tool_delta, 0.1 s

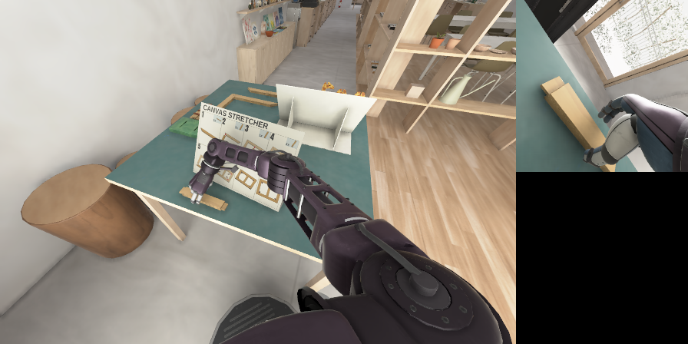R -215 549 375, -33 93 13, -38 0 -92, 52, tips 13 7 105, 20 72 106, 5 72 105, -8 34 55, -18 32 50. Base. Head -24 48. Camera 1383, 0 75 67, 100 0 0

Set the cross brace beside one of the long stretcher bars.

R505500512500500500499t500500500i500501500m500500499r500500500l500500500 B500500500 E501500
